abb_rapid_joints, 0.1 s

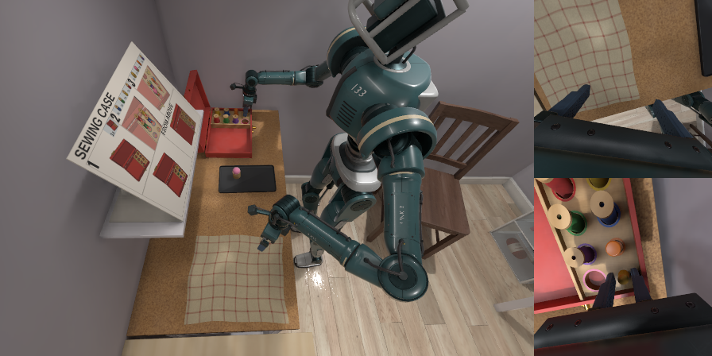R joints 8 41 -6 83 42 -79 1, 434 -446 46, 16 0 -99, -2 -100 0, 28. L joints 41 76 -67 124 63 -67 20, 354 302 155, 15 -8 -98, -50 -87 0, 110. Torso joints 509. Base. Camera 431 633 949, -8 -57 -81, -100 5 7
T_ROB_R: MoveAbsJ [7.9,41.5,-6.5,82.8,41.8,-79.1,1.2], vmax, fine, tool0;
T_ROB_R: g_MoveTo 27.8;
T_ROB_L: MoveAbsJ [41.1,75.8,-66.8,124.2,62.9,-66.9,20.1], vmax, fine, tool0;
T_ROB_L: g_MoveTo 110.0;
Set_torso [509.0];
Set_base [0.0,0.0,0.0];

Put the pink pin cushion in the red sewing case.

T_ROB_R: MoveAbsJ [7.9,42.7,-5.6,86.3,42.7,-82.3,2.8], vmax, fine, tool0;
Set_base [0.0,-0.1,0.0];
